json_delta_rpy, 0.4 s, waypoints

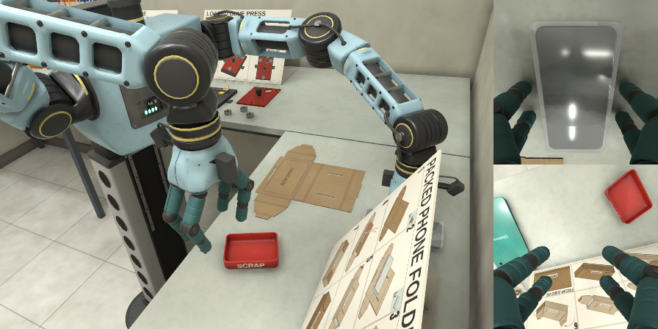R 467 -203 234, 0 0 -100, 0 100 0, 53, tips 19 -34 131, 19 35 131, -19 35 131, -19 -35 131. L 607 173 19, -1 0 -100, 25 -97 0, 90, tips 19 53 131, 19 -54 132, -19 -54 132, -19 54 132. Base. Camera 770 -436 572, -58 60 -55, 76 65 -10

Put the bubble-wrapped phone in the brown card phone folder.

{"right": {"position": {"x": -0.1, "y": 0.0, "z": 0.1}, "grip": 0.29, "thumb": {"thumb_x": 0.0, "thumb_y": 9.3, "thumb_z": 0.0}, "index": {"index_x": 0.0, "index_y": -8.9, "index_z": 0.1}, "middle": {"middle_x": 0.0, "middle_y": -8.9, "middle_z": 0.1}, "ring": {"ring_x": 0.0, "ring_y": 8.9, "ring_z": 0.1}}, "left": {"position": {"x": 1.5, "y": 0.4, "z": -4.5}, "rotation": {"roll": -0.2, "pitch": -0.4, "yaw": -0.7}, "grip": 0.56, "thumb": {"thumb_x": 0.0, "thumb_y": -7.7, "thumb_z": -0.2}, "index": {"index_x": 0.0, "index_y": 9.4, "index_z": -0.6}, "middle": {"middle_x": 0.0, "middle_y": 9.5, "middle_z": -0.6}, "ring": {"ring_x": 0.0, "ring_y": -9.5, "ring_z": -0.6}}, "base": {"forward": 0.1, "left": -0.2, "turn_left": 0.0}}
